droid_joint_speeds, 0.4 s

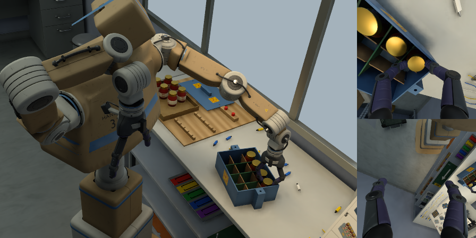R joints 153 31 -104 118 -84 56 84, 266 -222 510, 0 0 -100, 0 100 0, 126, tips 0 -74 146, 0 74 147. L joints 77 16 -124 27 -56 26 -64, 510 362 84, 5 -1 -100, 100 4 4, 34, tips 0 25 146, 0 -25 146. Torso joints 650. Base. Camera 741 -852 1222, -39 71 -59, 85 53 7

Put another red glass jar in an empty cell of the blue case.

[0.00, 0.00, 0.00, 0.00, 0.00, 0.00, 0.00, 0.00, 0.000, 0.000, 0.000, 0.000, 0.000, 0.000, -0.02, -0.02, -0.02, -0.03, 0.02, 0.02, 0.01, 0.84, 0.000, 0.036, 0.011, 0.000, -0.054, 0.019, 0.000, 0.000, 0.000, 0.000]
